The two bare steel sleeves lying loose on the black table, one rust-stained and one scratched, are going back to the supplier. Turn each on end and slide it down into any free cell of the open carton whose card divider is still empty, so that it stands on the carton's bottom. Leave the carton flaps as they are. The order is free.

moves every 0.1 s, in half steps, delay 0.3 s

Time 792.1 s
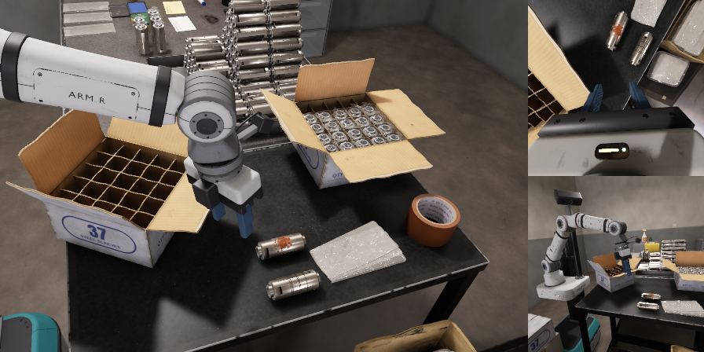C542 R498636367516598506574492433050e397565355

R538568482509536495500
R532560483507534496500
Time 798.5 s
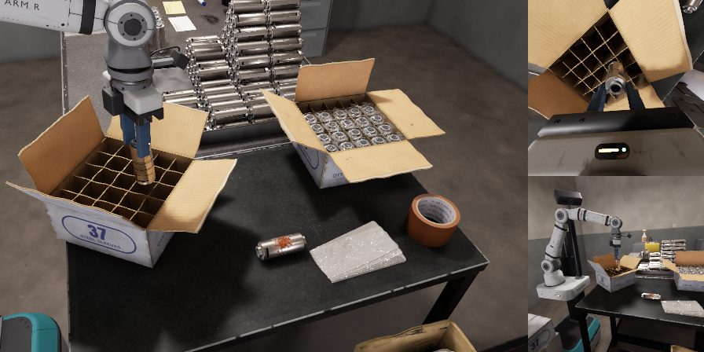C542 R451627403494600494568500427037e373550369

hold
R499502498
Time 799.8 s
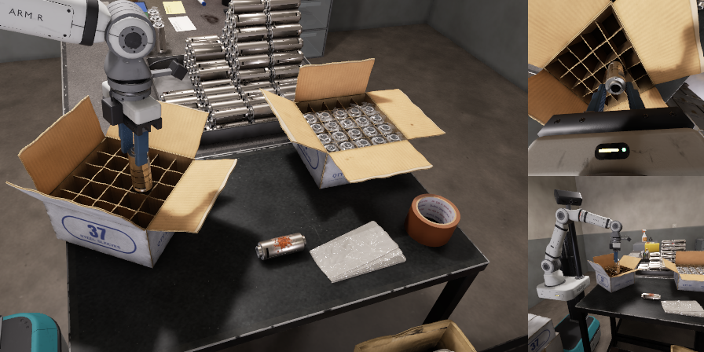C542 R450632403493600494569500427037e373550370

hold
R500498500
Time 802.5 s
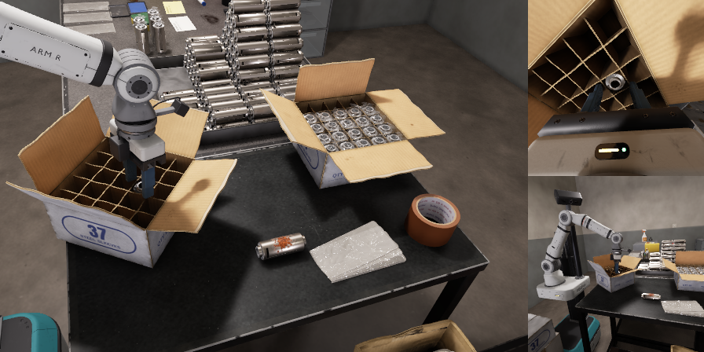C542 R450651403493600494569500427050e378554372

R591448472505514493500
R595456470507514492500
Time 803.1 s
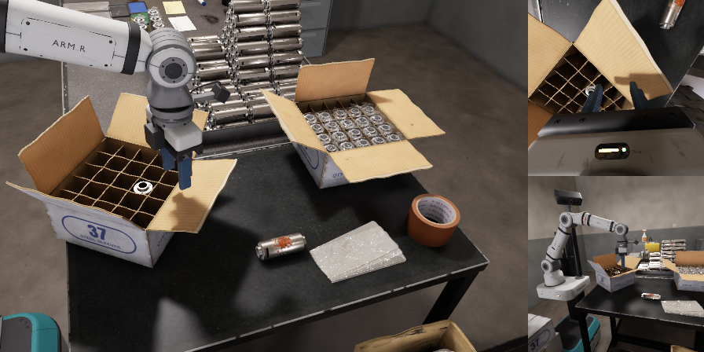C542 R472636396499600500559501419050e387559368

R594536468505514493500
R582558470506514494500
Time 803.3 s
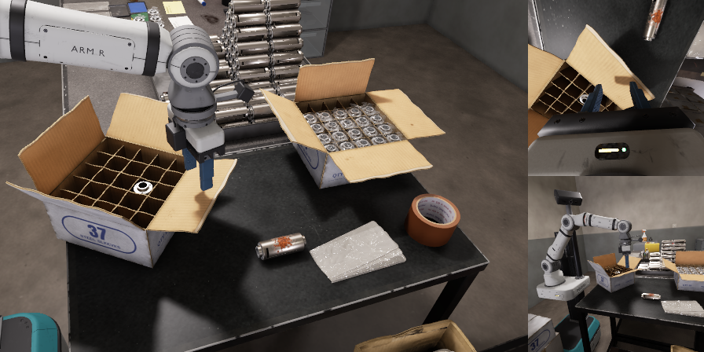C542 R483633393502600503555502416050e393564367

R564580475508514494500
R547592482510514493500
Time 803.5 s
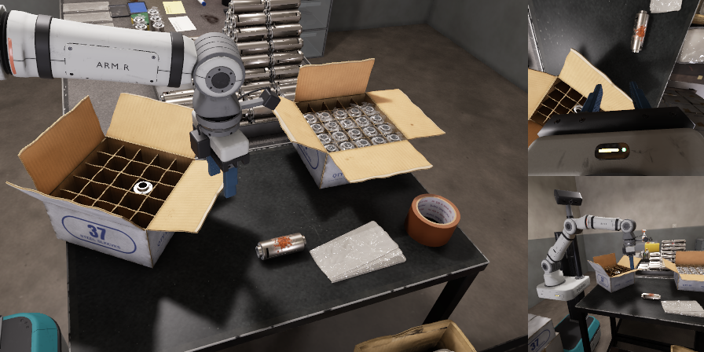C542 R494634389504600506550503414050e401571365

R527590490508514494500
R515578494506512494500
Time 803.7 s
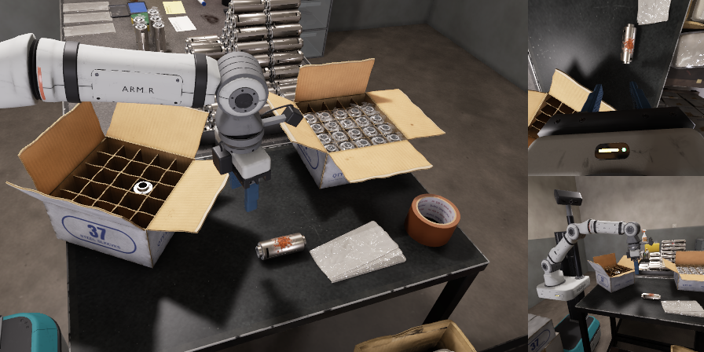C542 R502639386506600507546504411050e408579364

R505560497506510494500
R501542497504508495500
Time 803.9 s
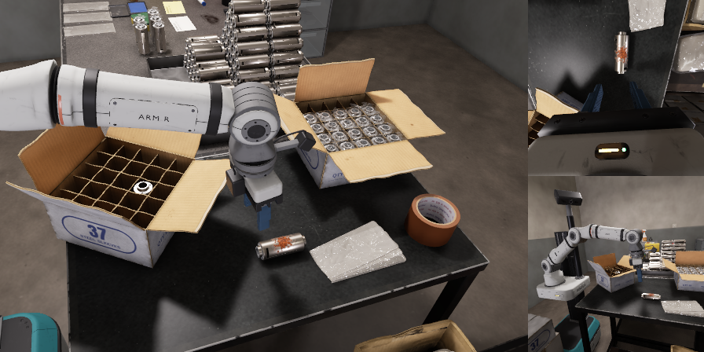C542 R508649384509599510541506409050e412584363

R499522498503506496500
hold
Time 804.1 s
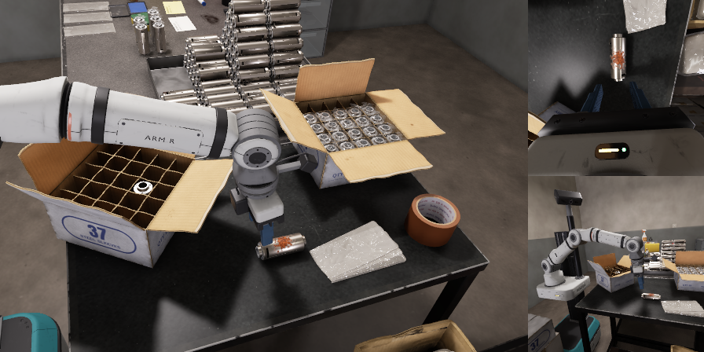C542 R510657384511599512537507408050e413586362

hold
hold
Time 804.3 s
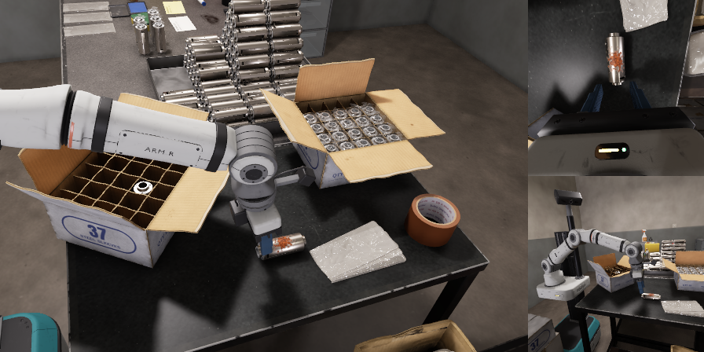C542 R510662383513598514535509407050e413586361

R501518502
R501536502500500500497
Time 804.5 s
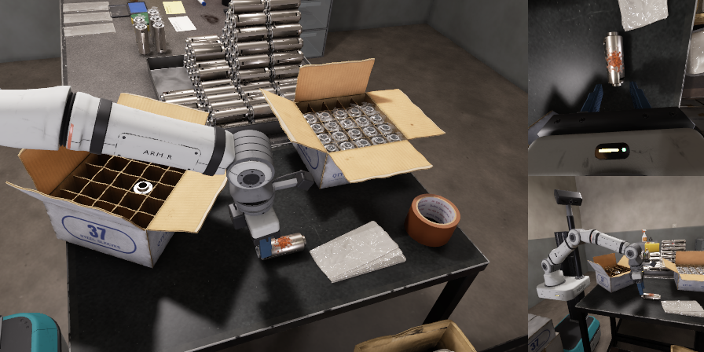C542 R510663383514598514533509406050e413586361

R502544504500500500496
R502538504
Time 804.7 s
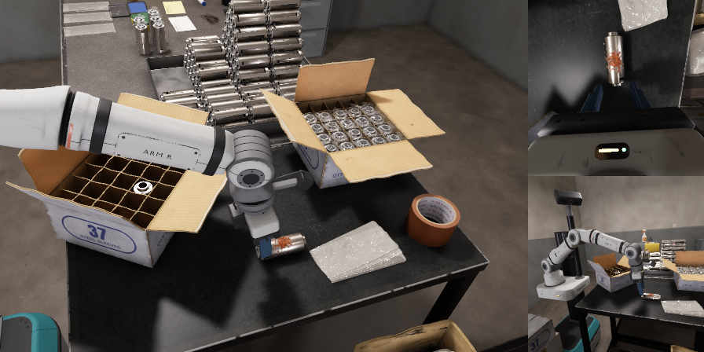C542 R510663383514598514533509406050e413586361

R499530503500500500497
R501520502
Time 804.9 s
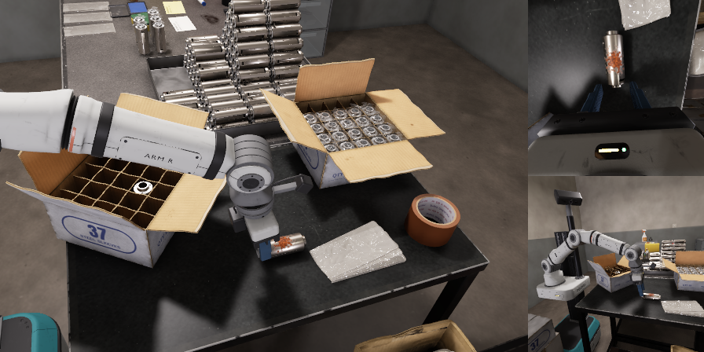C542 R510667383514598514533509406050e413587361

R501508502
hold
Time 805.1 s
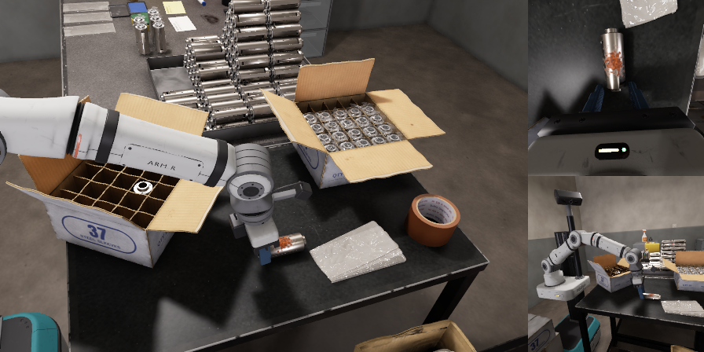C542 R510671384514598514533509406046e414589362

hold
R499500498500500500497
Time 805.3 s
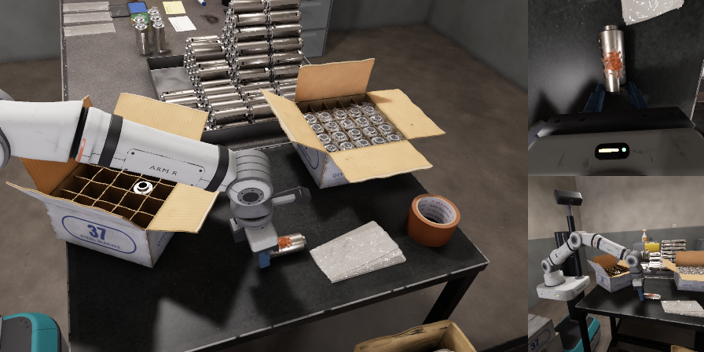C542 R510673384514598514533509406043e415590362

R499500498500500500496
R500500500500500500497
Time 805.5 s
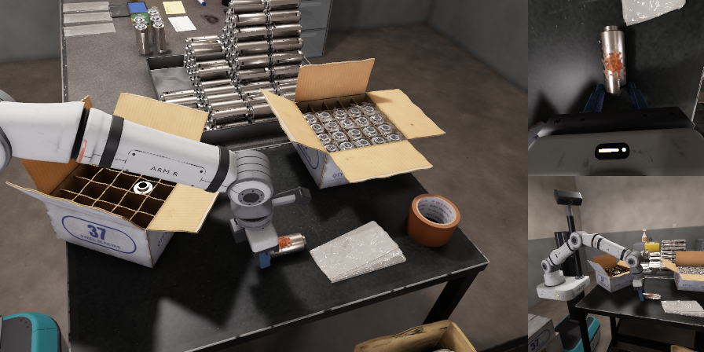C542 R511674384514598514533509406043e415590362

hold
R500500500500500500497
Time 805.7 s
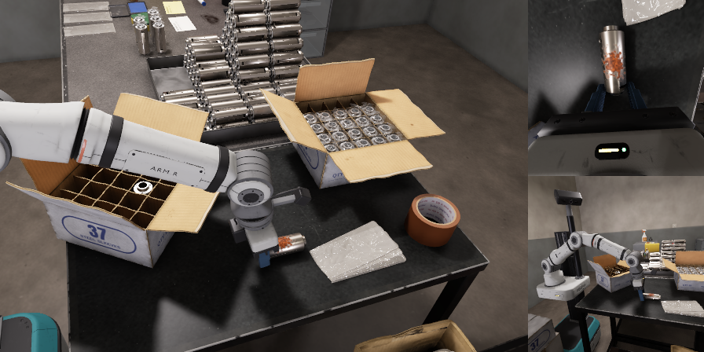C542 R510674384514598514533509406040e415590362

hold
hold
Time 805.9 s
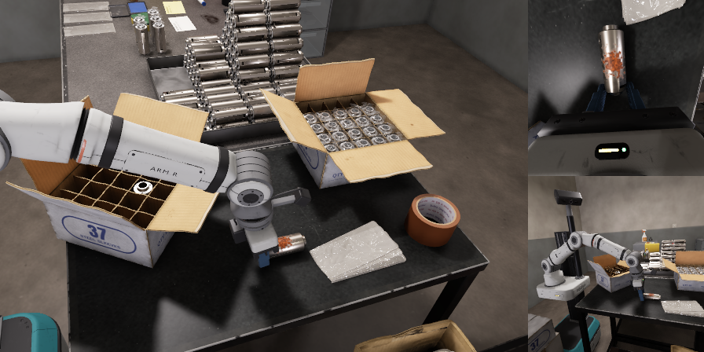C542 R510674384514598514533509406037e415590362

hold
R505474502500496496500
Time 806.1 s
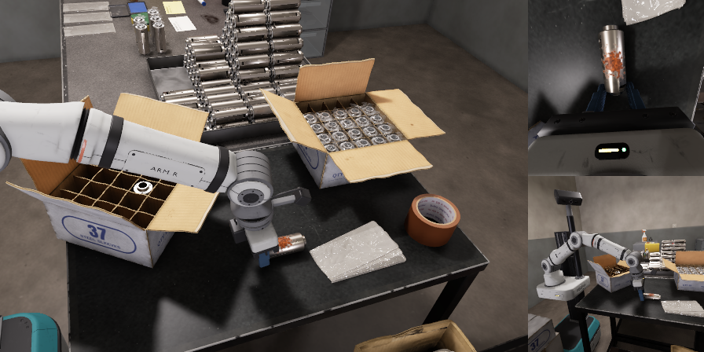C542 R510674384514598514533509406037e415590362

R511446503500492491500
R516428505500490487496
R522430507500490487508
R530436509500488487500
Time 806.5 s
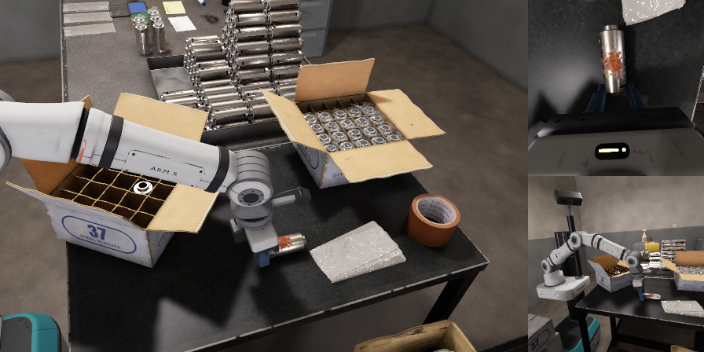C542 R511673384514598514534509406037e415589362

R535438511499488485500
R539446513500488484500
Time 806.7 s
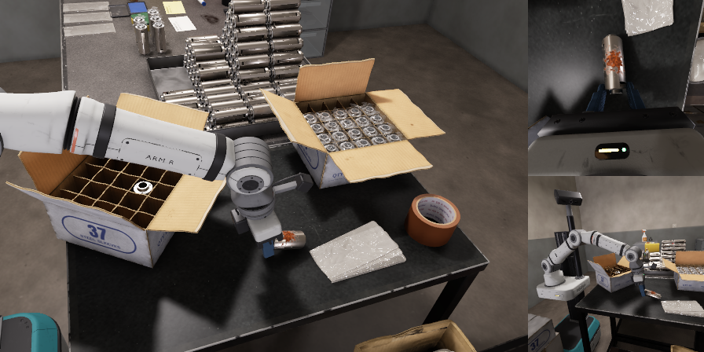C542 R512665385518597515538507408037e413586362

R540454515500490484500
R527472508
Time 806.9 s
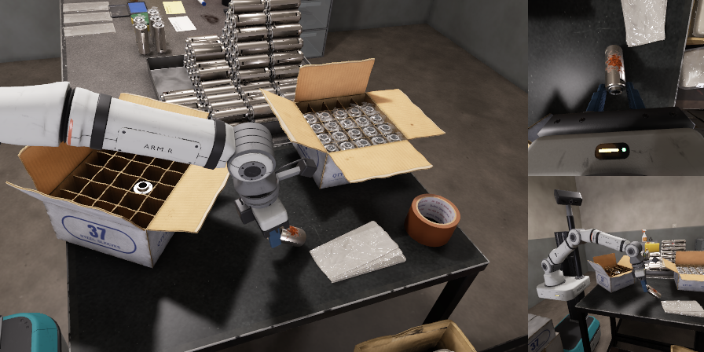C542 R515659386522596515542505409037e412586362

R509488504500498496500
R500498500
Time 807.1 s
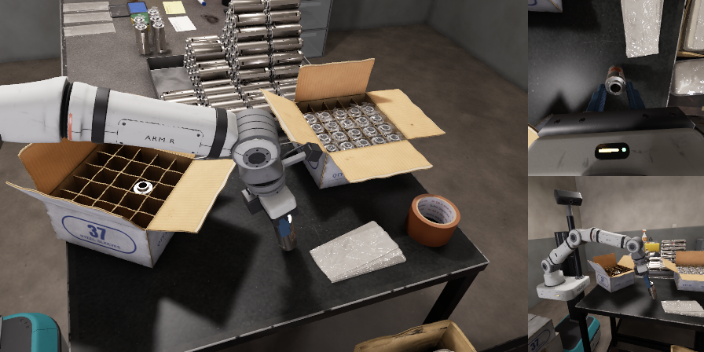C542 R519653387526595516546502411037e413587363

hold
R497494499500500500490
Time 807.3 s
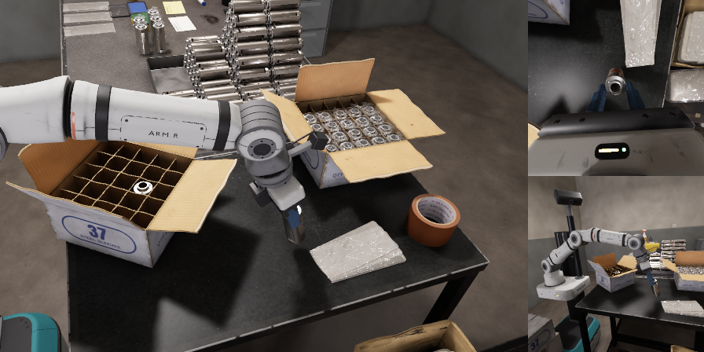C542 R522650388530594517548500413037e414588363

R487472505499498503500
R472446511497494504500
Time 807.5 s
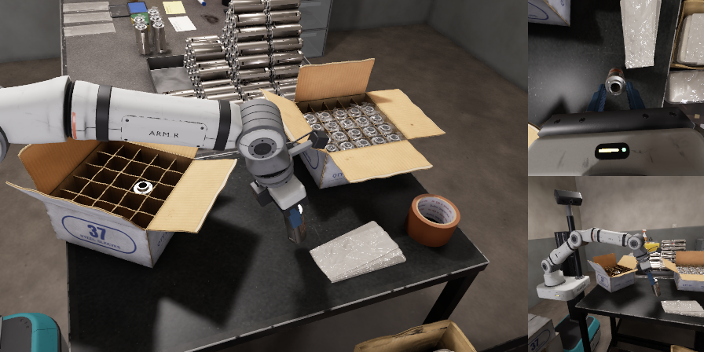C542 R523650388530594517549500413037e414588363

R456422519496492505500
R446408522495492507500
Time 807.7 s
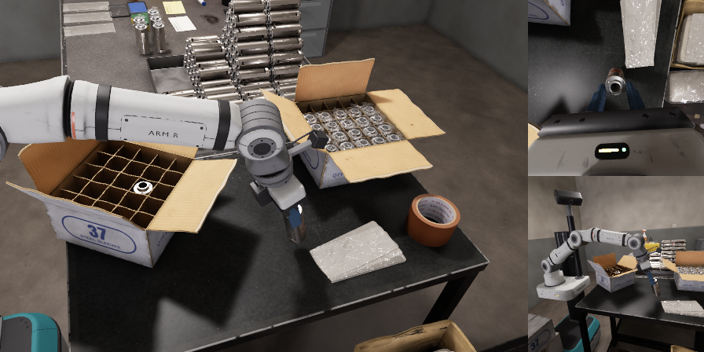C542 R522649388530594517549500413037e414588363

R439404526495492507500
R434406526494492506500
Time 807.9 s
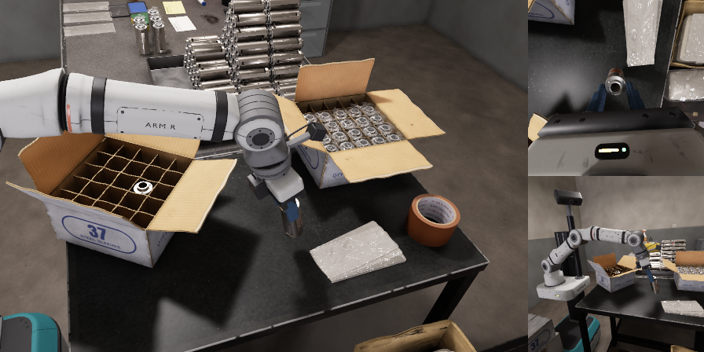C542 R520645389528594516550500414037e412585363

R425414529495490507500
R418422533495490507500
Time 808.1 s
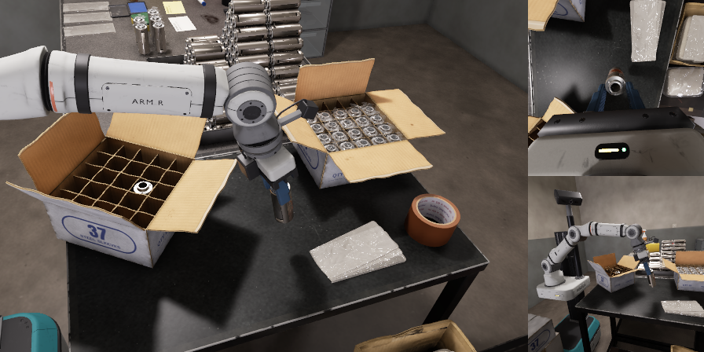C542 R514635391526595515553499415037e408580364

R408444535495492507500
R398466538495492507500
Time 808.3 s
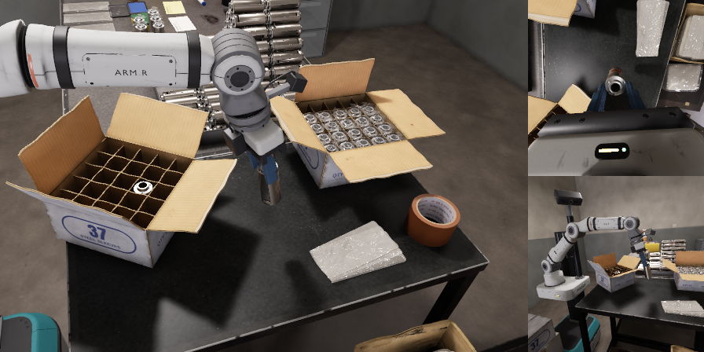C542 R507626394523596514555499417037e404574366

R394498538495490507500
R394522536495490507500
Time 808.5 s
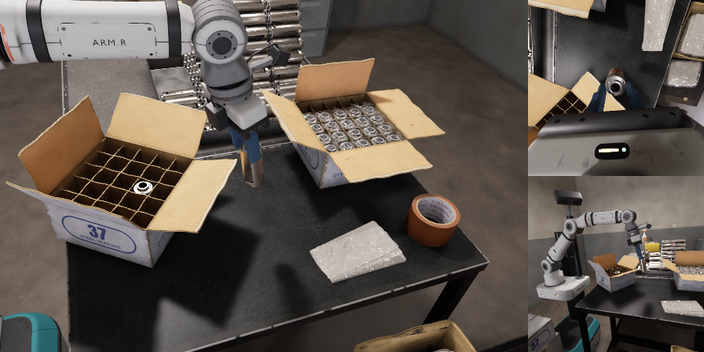C542 R499618397520597513558499419037e398568367

R396538535496492509500
R401542535498492508500
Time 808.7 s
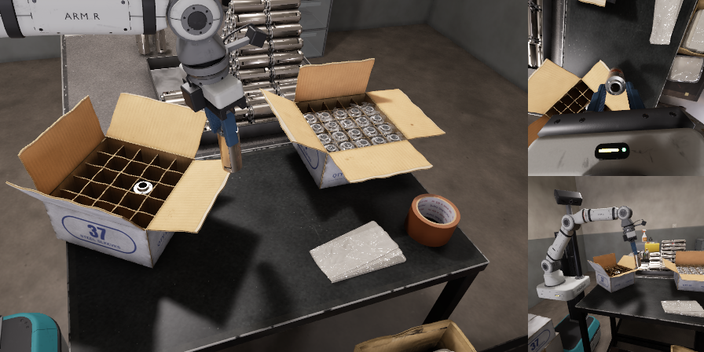C542 R488614401518598511561498420037e390561367

R412542531497492506500
R426536523497492506500
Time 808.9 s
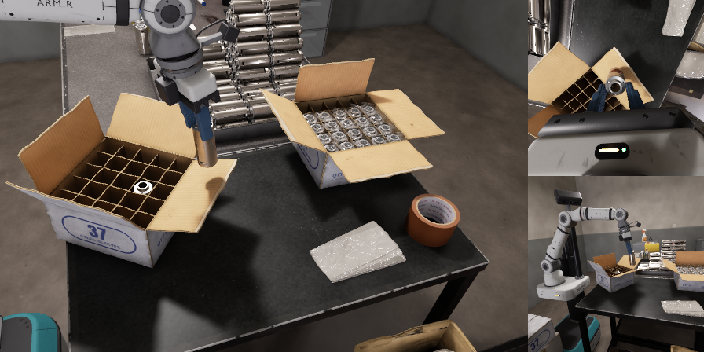C542 R477617405515598510564498423037e382555368

R444528518497494506500
R460518514498494505500
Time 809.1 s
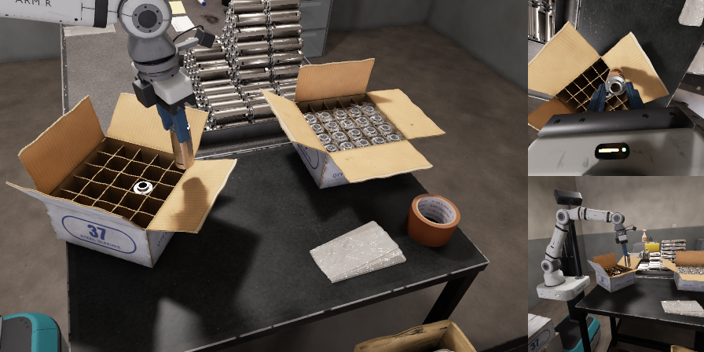C542 R467621408512599509566499425037e375551368

R477508508
hold
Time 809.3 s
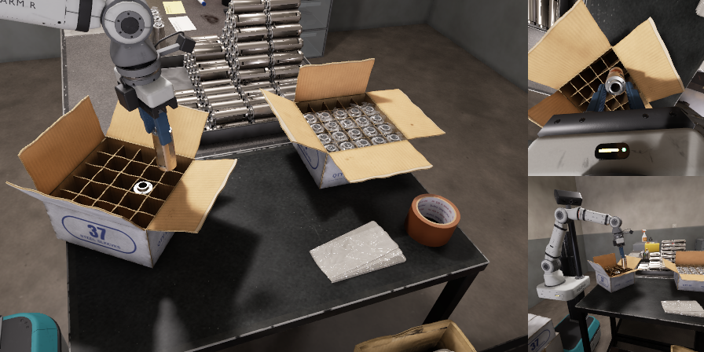C542 R459626411510599508568499427037e371549369

hold
hold
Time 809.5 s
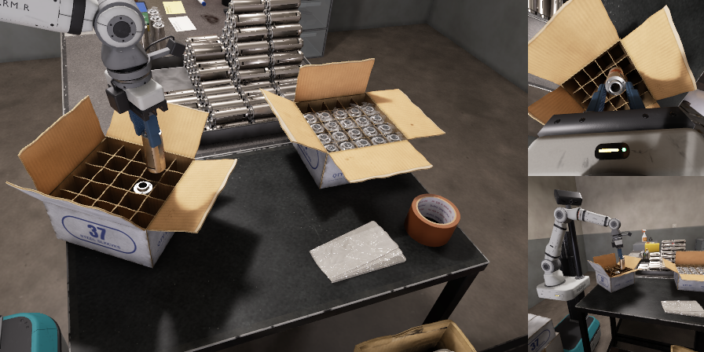C542 R454628413507599507569500428037e369548369

R500498500
R500502500498500501500
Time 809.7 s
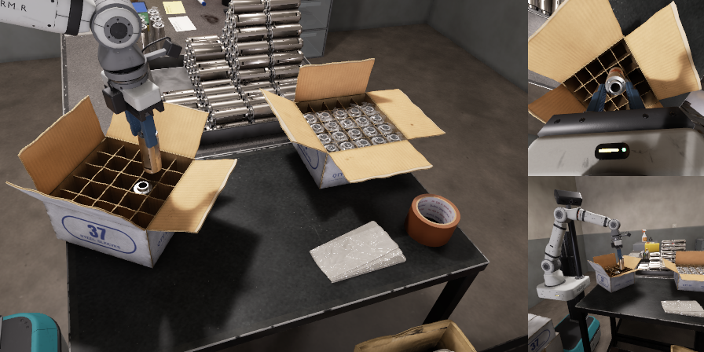C542 R453628413507599507570500428037e369548369

R501506502
R501510502
R500510500
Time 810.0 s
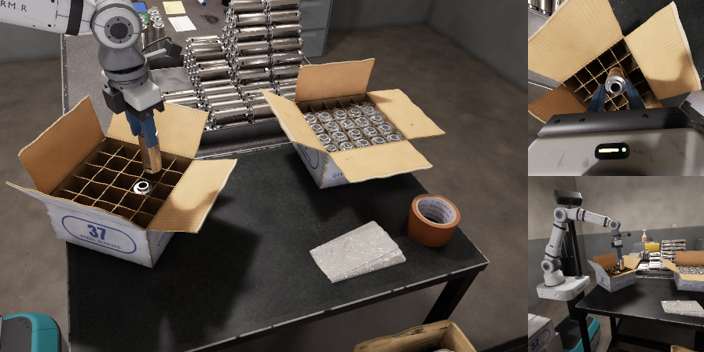C542 R453628413507599507570500428037e369548369

R499510498
R500508500
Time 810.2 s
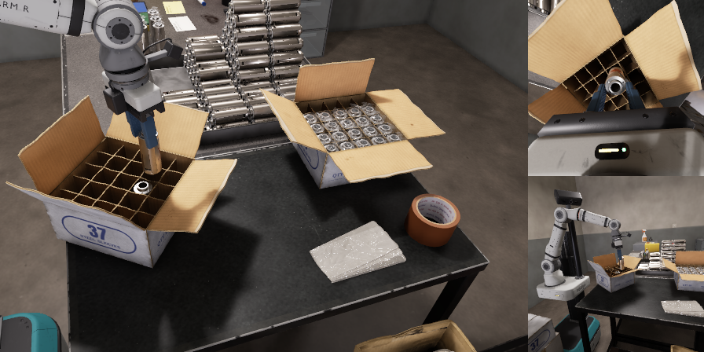C542 R454629413506600506570500428037e369548369

R500508500
R500508500
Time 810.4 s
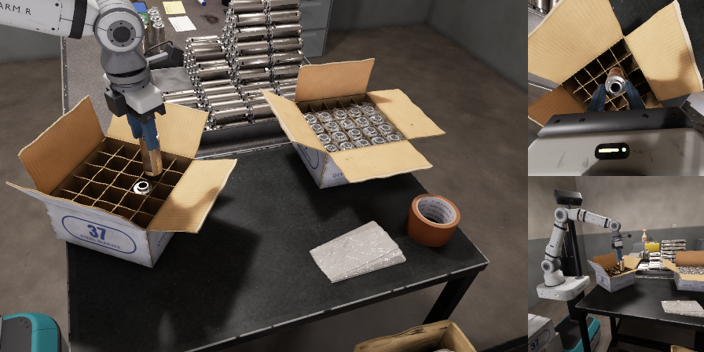C542 R454631413506600506570500428037e370549370

hold
hold
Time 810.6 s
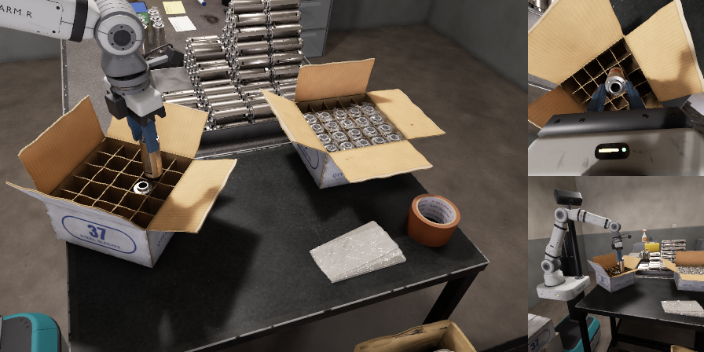C542 R454632413506600506570500428037e370549370

hold
hold
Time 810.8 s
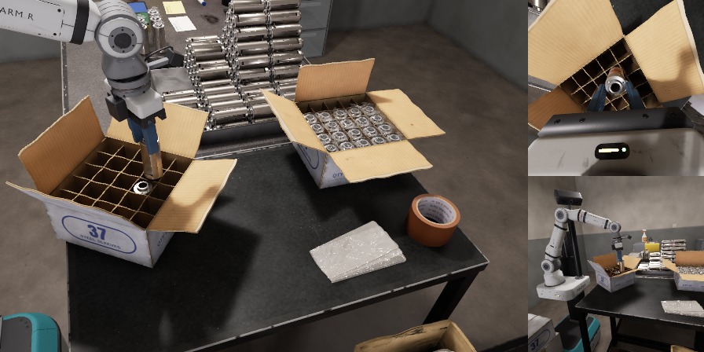C542 R454633413506600506570500428037e370549370

R498518501
R498540501
R500556500
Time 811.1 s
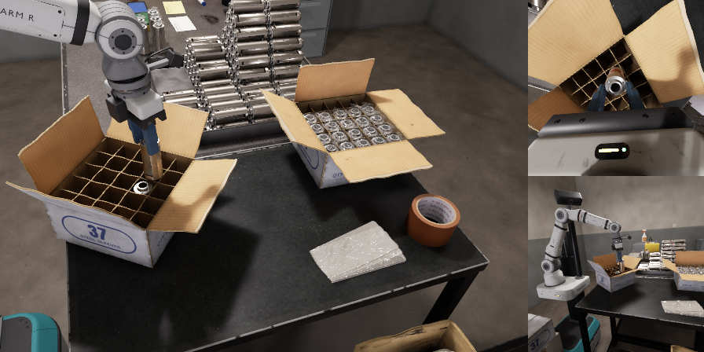C542 R454633413506600506570500428037e370549370

R499558498
R499550498
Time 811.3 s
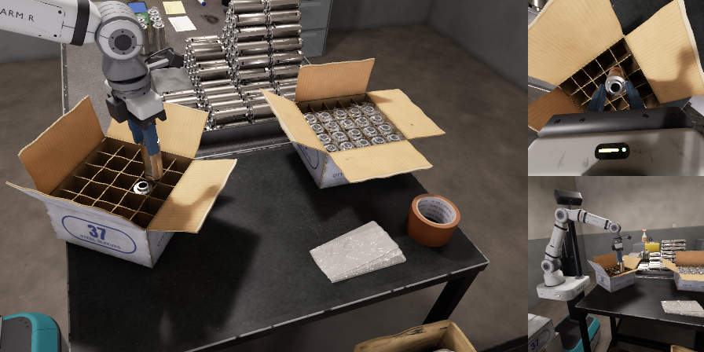C542 R454634413507600507570500428037e371549370

R500538500
R498526501
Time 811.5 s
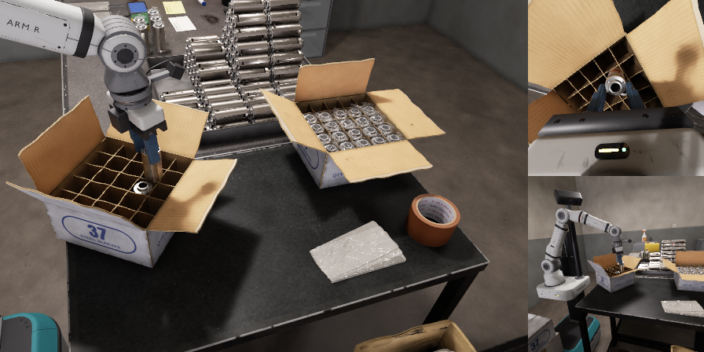C542 R454640413507600507570500428037e372550371

R497516499
R499506498
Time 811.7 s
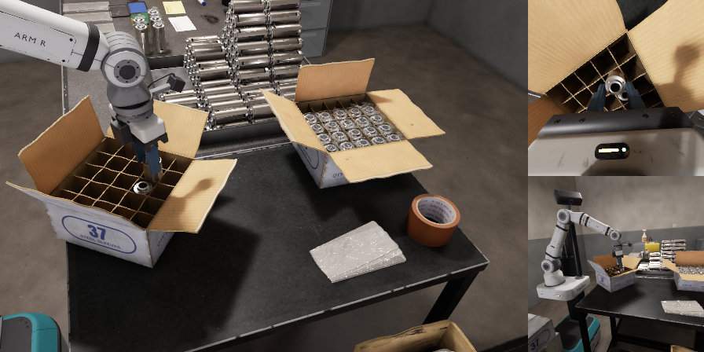C542 R454646413506600507570500428037e374551372

hold
R500498500
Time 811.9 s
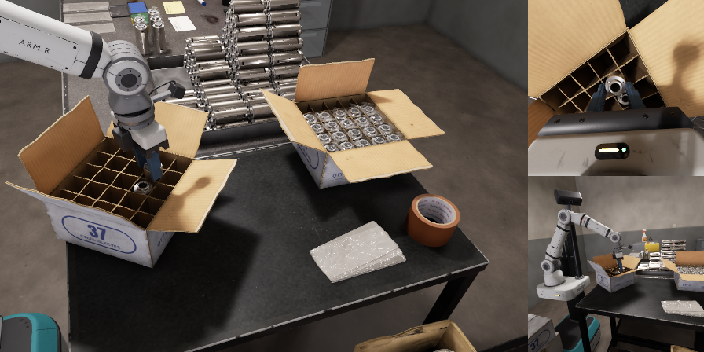C542 R454650413506600506570500428037e375552372

hold
hold
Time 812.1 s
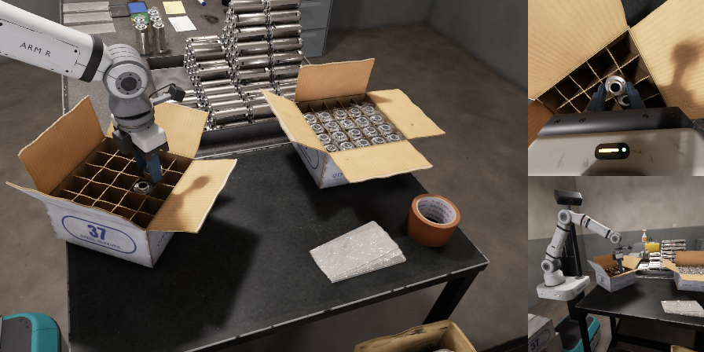C542 R454651413506600507570500428037e375552372

hold
R500500500500500500513
hold
R500498500
hold
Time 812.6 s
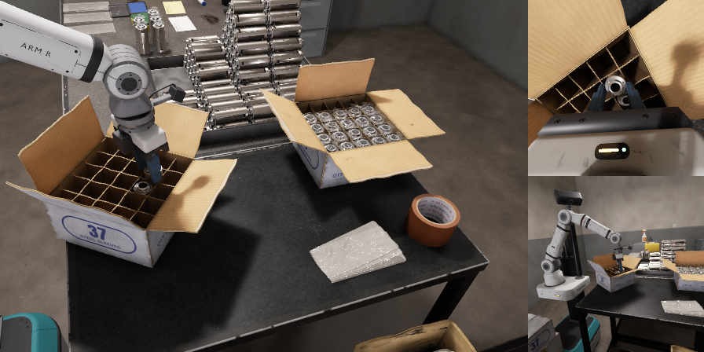C542 R454651413506600506570500428037e375552372

hold
hold
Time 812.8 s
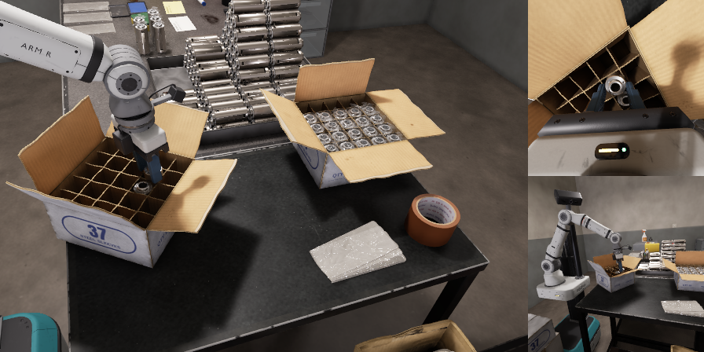C542 R454651413506600506570500428042e375552372

R500486500
R500460500
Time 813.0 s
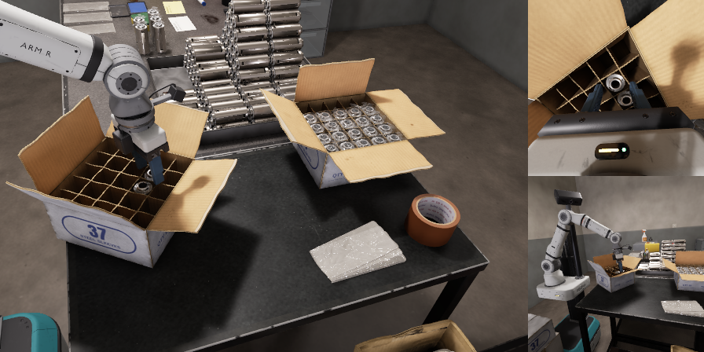C542 R454651413506600506570500428050e375552372

R500430500
R500408500
R500396500
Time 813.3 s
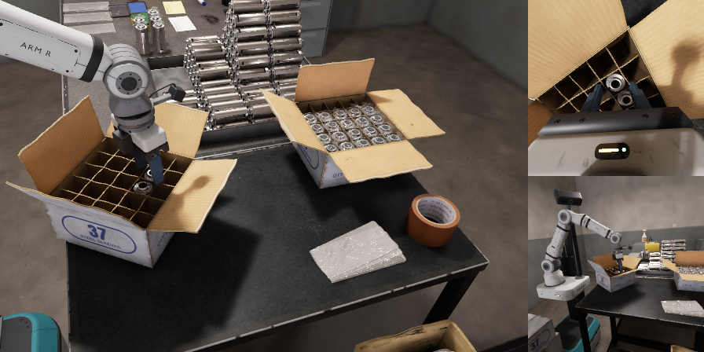C542 R454650413506600506570500428050e375552372

R500394500
R502406499
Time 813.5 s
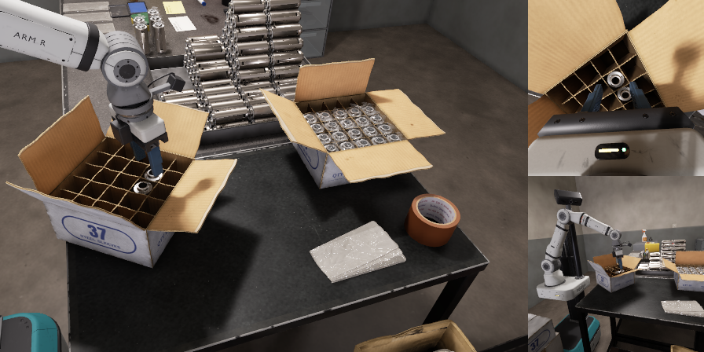C542 R454643413507600507570500428050e373551371

R502426499
R500454500
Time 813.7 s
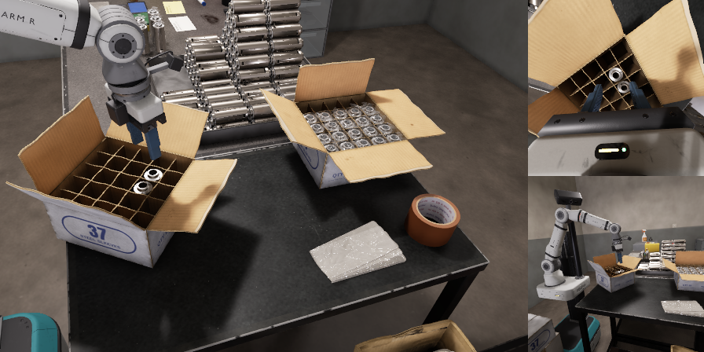C542 R453632413507600507570500428050e370549370

R500480500
hold
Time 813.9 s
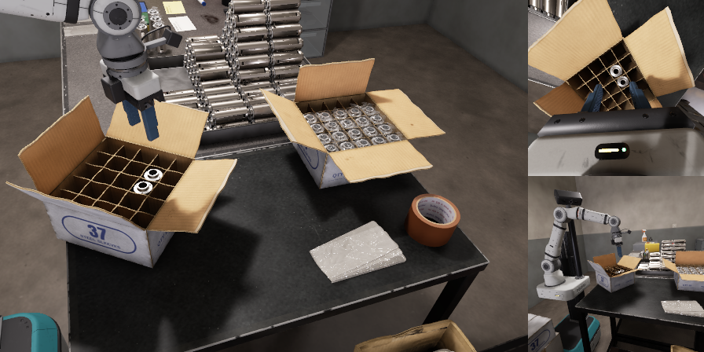C542 R453622413507600507570500428050e368548369

hold
R500500500
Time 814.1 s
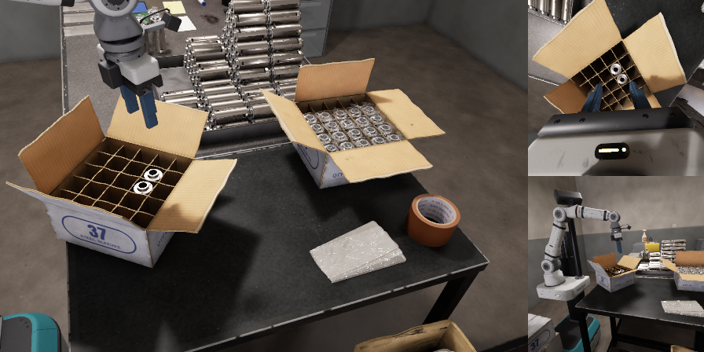C542 R453616413507600507570500428050e367547368

hold
hold
